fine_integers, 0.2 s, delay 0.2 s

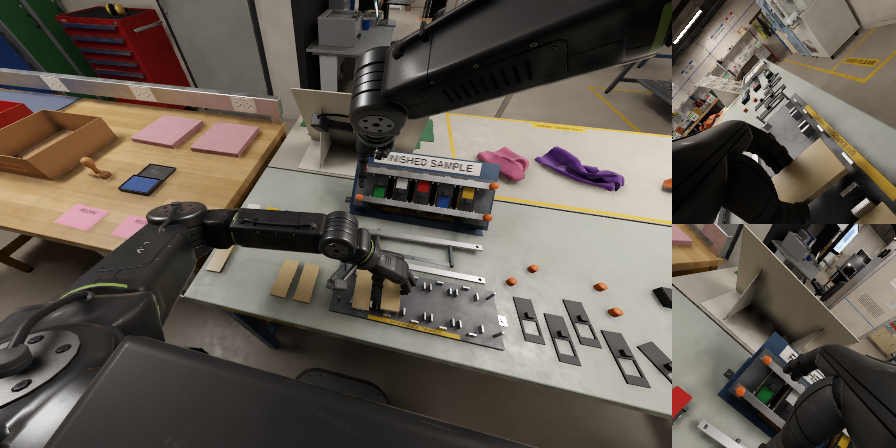R 507 42 1136, 0 0 -100, 100 0 0, 81, tips 13 -10 103, 20 89 104, 5 90 105, -9 34 62, -18 32 59. L 354 -62 931, 3 -18 -98, 0 98 -18, 35, tips 12 -14 104, 20 -62 105, 5 -62 105, -8 -35 47, -18 -35 42. Base. Camera 127 17 1427, 60 14 -79, 22 -97 0
50678,4182,113592,-22215,-22209,37,8060,1265,-1050,10325,1980,8888,10432,521,8961,10529,-850,3376,6239,-1800,3152,5932,35449,-6185,93089,-33,30947,-2766,3520,1246,-1438,10428,1957,-6211,10543,542,-6224,10503,-814,-3504,4702,-1843,-3541,4241,0,0,0

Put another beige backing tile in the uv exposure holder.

50669,4179,113597,-22218,-22214,51,8060,1252,-1034,10329,1990,8895,10429,480,8962,10528,-836,3337,5662,-1737,3191,5120,35360,-6173,92590,-107,31004,-2723,2018,1360,-3013,10124,1899,-5360,10323,517,-5466,10301,-820,-3516,4688,-1818,-3544,4233,4,9,-1
